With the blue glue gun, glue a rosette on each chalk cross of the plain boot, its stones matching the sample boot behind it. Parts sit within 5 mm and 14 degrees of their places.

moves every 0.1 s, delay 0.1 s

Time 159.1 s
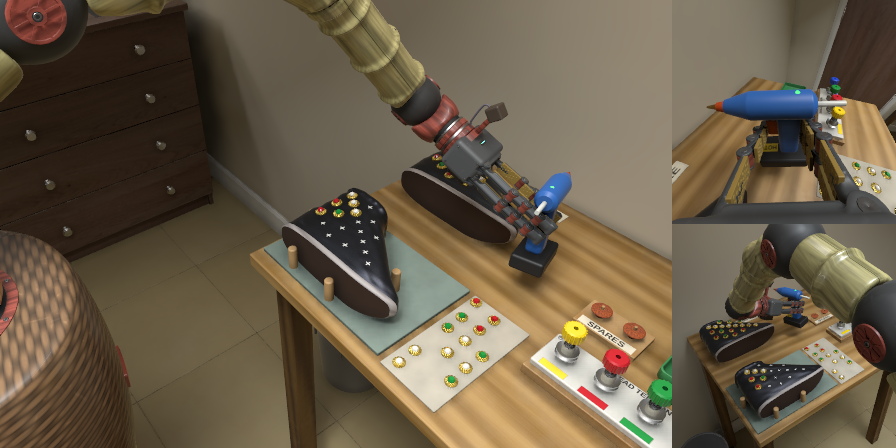C539 R577634425568545442446477419046e468528418

R449483504476496516500
R448487504476496516500
R448487504477495516500
R446488504477495517500
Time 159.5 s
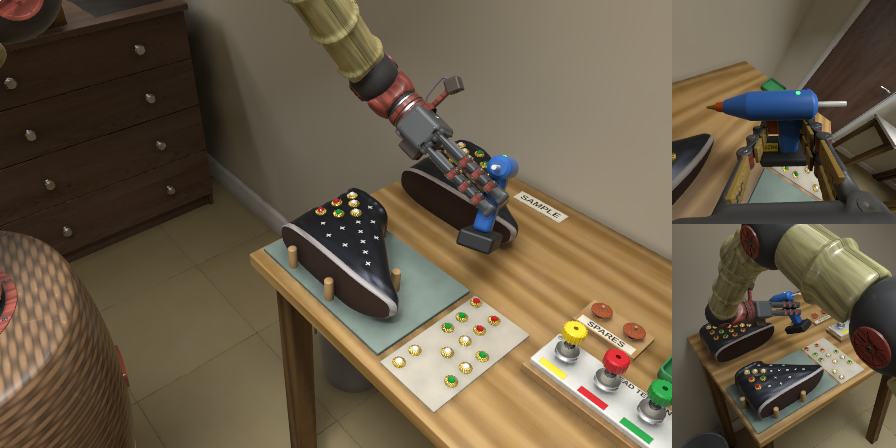C539 R555627428563539433462439430046e458522425

R444488504476496517500
R441492504476496516500
R440496505477496516500
R445500504480496514500
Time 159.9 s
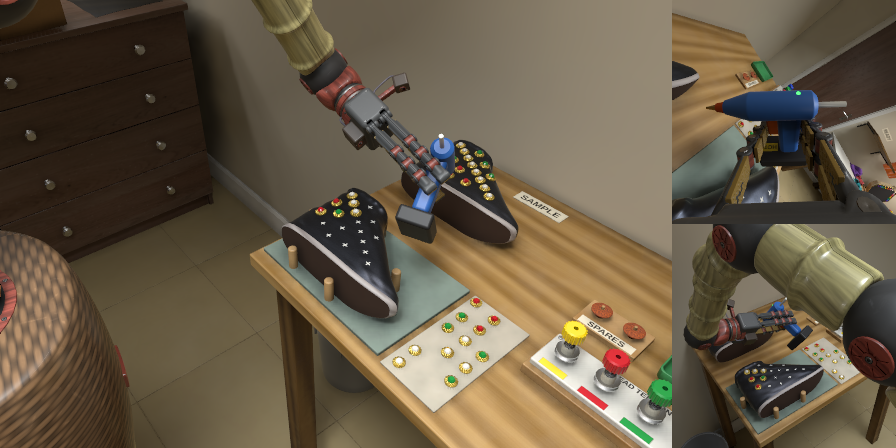C539 R530624430560530425486412454046e447520432

R453502503485497511500
R465504501490499508500
R478503501493499505500
R489503499
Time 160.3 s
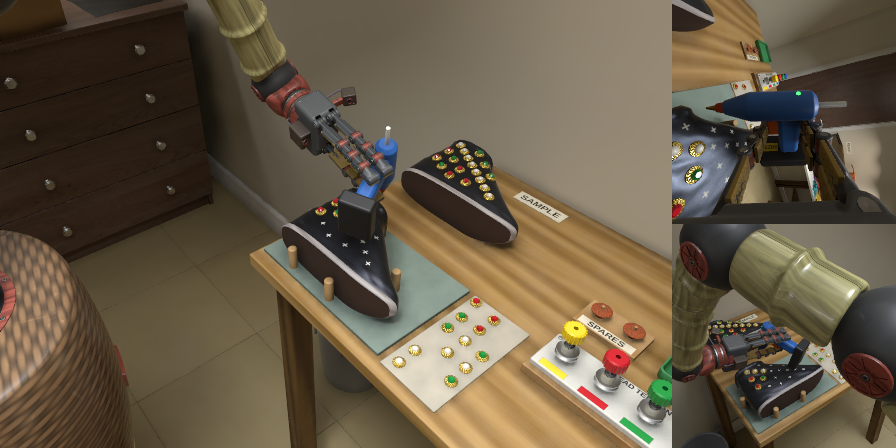C539 R512625433559524423501404472046e440521438

R496502498
hold
R500498499
hold
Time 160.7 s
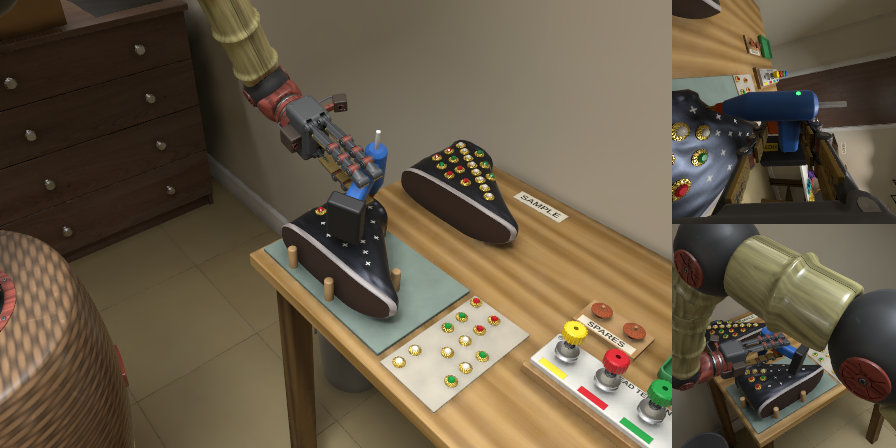C539 R511626433559523422502404473046e440522438

hold
R500501498499500500500
R500503497499500500490
hold
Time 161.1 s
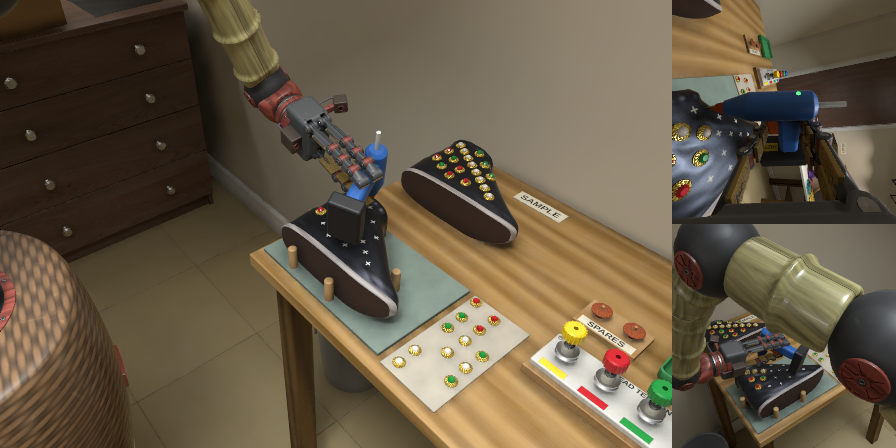C539 R511628432559522422502403474046e440523439

R500498499
hold
hold
R500498499500500500490
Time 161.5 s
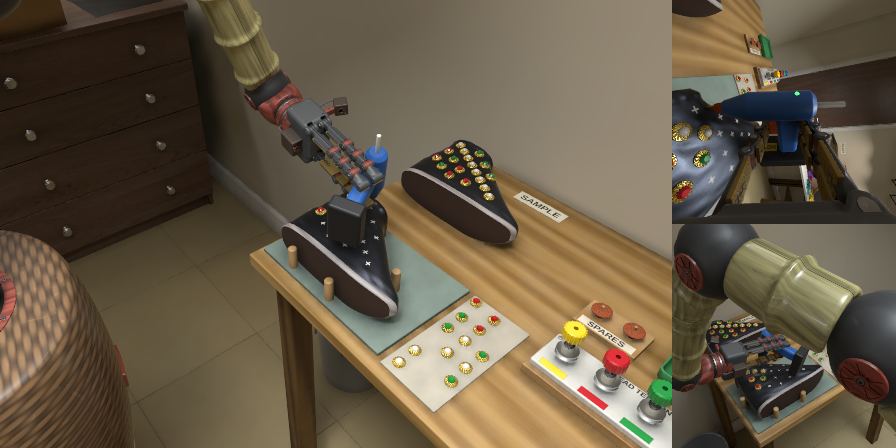C539 R511628432559522422502403474042e440523439

R500498499500500500490
R500498498500500500490
R499497498500500500490
R499497498500500500490
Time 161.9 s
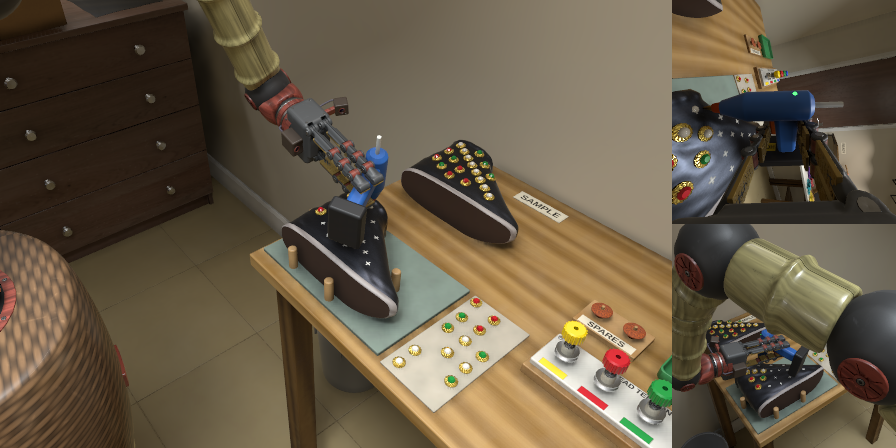C539 R511628432559523422502404474038e440523438

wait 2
R500498499500500500510
R500496499500500500505
R499493499
R499491499
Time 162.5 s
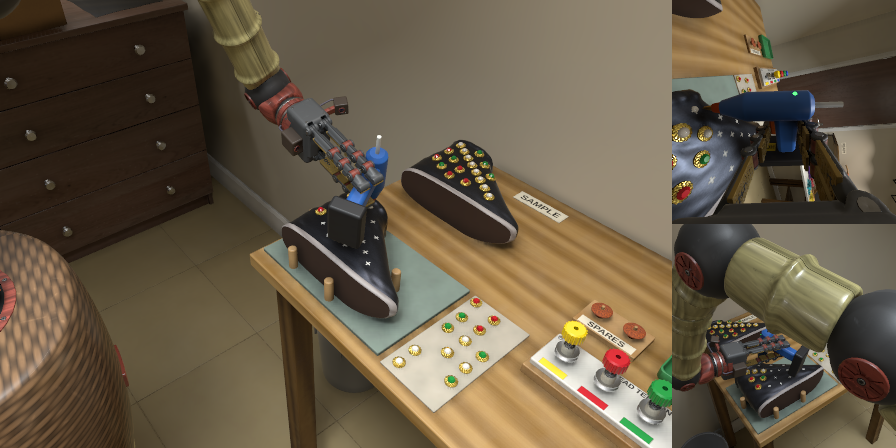C539 R511627432559523422502404473038e440522438

R499488498
R502486498
R516489497504501497500
R532493496509503493500
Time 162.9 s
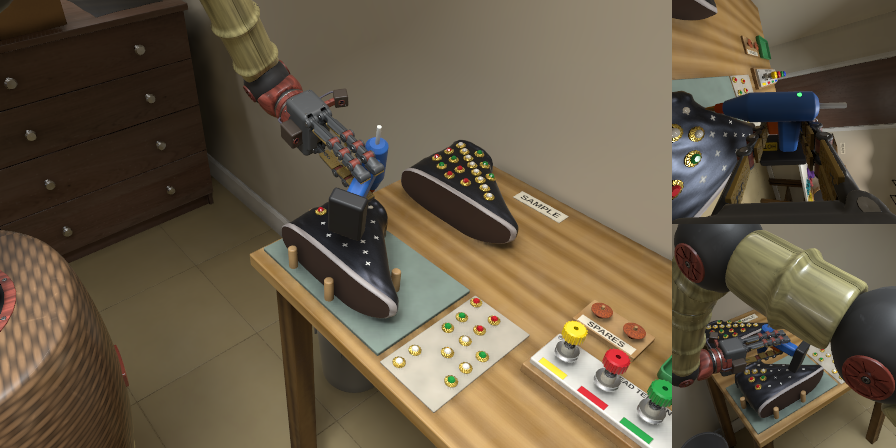C539 R512623432559523422502404473046e441519436

R549496494515504489500
R560499493519505485500
R562503493522506483500
R560507494524506482500
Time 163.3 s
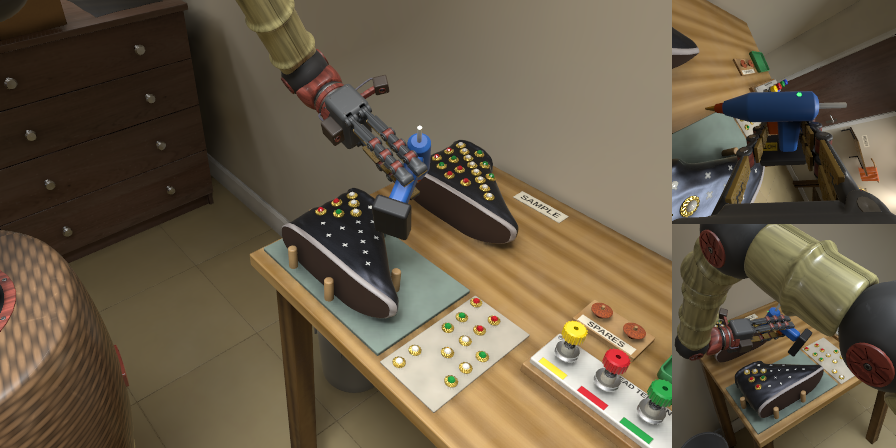C539 R535623430558531424482415451046e453521429

R558508495525505481500
R556509494525505481500
R555510494524505481500
R555512495524506482500
